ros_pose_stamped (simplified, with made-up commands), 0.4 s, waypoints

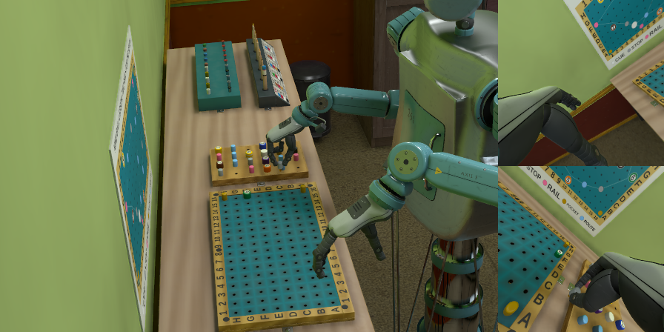R 326 -445 84, 6 -2 -100, 96 -26 6, 3, tips 15 34 124, 16 59 126, 7 44 64. L 416 344 327, 0 0 -100, -100 0 0, 96, tips 15 12 123, 21 -106 124, 4 -106 125. Base. Camera 815 1382 1189, -18 -84 -51, -97 25 -6
right_pose: {position: {x: 0.3265, y: -0.4445, z: 0.0842}, orientation: {x: 0.793, y: 0.608, z: 0.018, w: 0.026}}
right_gripper: {position: 0.0027}
right_thumb: {thumb_x: 0.0151, thumb_y: 0.0336, thumb_z: 0.1241}
right_index: {index_x: 0.0156, index_y: 0.0589, index_z: 0.1256}
right_middle: {middle_x: 0.0068, middle_y: 0.0438, middle_z: 0.0638}
left_pose: {position: {x: 0.4162, y: 0.3438, z: 0.3275}, orientation: {x: 0.708, y: -0.707, z: -0.001, w: 0.000}}
left_gripper: {position: 0.0960}
left_thumb: {thumb_x: 0.0152, thumb_y: 0.0120, thumb_z: 0.1231}
left_index: {index_x: 0.0212, index_y: -0.1057, index_z: 0.1242}
left_middle: {middle_x: 0.0041, middle_y: -0.1062, middle_z: 0.1253}
base: {forward: 0.0000, left: 0.0000, turn_left: 0.000}

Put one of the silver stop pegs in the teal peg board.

right_pose: {position: {x: 0.3478, y: -0.3538, z: 0.0832}, orientation: {x: 0.793, y: 0.609, z: 0.019, w: 0.025}}
right_gripper: {position: 0.0000}
right_thumb: {thumb_x: 0.0158, thumb_y: 0.0409, thumb_z: 0.1220}
right_index: {index_x: 0.0166, index_y: 0.0514, index_z: 0.1234}
right_middle: {middle_x: 0.0067, middle_y: 0.0437, middle_z: 0.0636}
left_pose: {position: {x: 0.4162, y: 0.3438, z: 0.3277}, orientation: {x: 0.708, y: -0.707, z: 0.000, w: 0.000}}
base: {forward: -0.0001, left: -0.0001, turn_left: 0.000}
